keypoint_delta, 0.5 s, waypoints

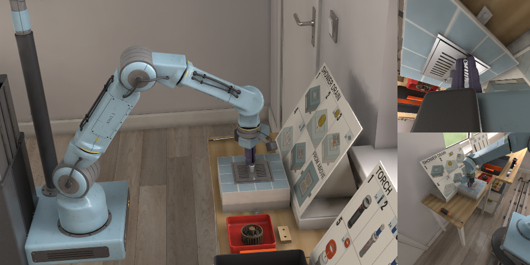R 97 990 1580, 0 100 0, 62 0 78, 7. Base. Camera 1078, -3 49 87, 100 5 0

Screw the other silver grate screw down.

R498500503497500526504500477 B500500500
